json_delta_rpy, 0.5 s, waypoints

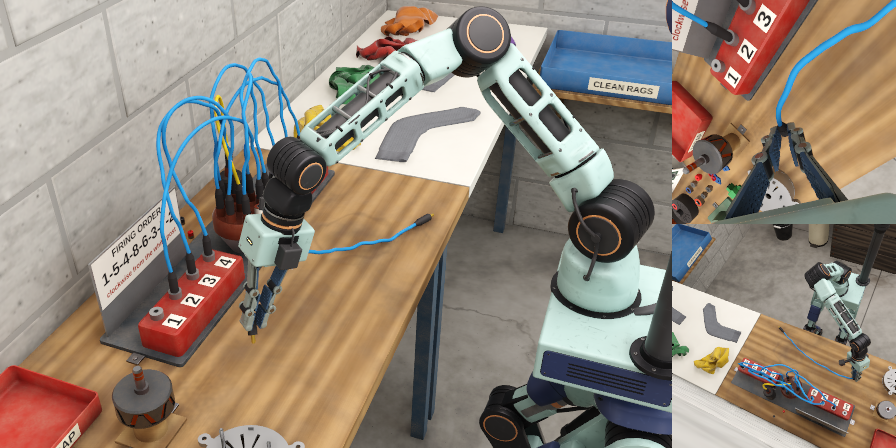R 540 286 110, 23 19 -95, -54 -79 -29, 13. Base. Camera 52 1094 924, 32 -76 -56, -93 -38 -2

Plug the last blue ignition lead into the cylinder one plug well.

{"arm": {"position": {"x": 45.2, "y": 5.5, "z": 11.2}, "rotation": {"roll": -10.6, "pitch": -9.0, "yaw": 10.7}, "grip": 0.00}}
